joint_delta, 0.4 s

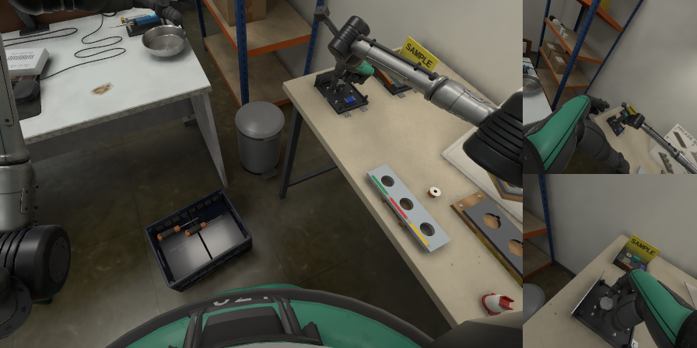R joints 61 34 -63 65 25 -74 102, 659 -316 41, 21 11 -97, 43 -90 -1, 12, tips 15 28 124, 15 66 125, 7 43 71, -10 40 63, -22 39 57. L joints 37 13 -5 106 68 -80 48, 517 42 337, -20 -91 -36, -98 19 7, 96, tips 15 12 123, 21 -106 124, 4 -106 125, -13 -107 122, -28 -104 102. Torso joints 284. Base. Camera 106 -10 522, 50 -8 -86, -14 -99 1

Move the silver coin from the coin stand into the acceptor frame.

R492495498491491514508488t500504499i500497499m500500501r500500500l501500500 B500500500
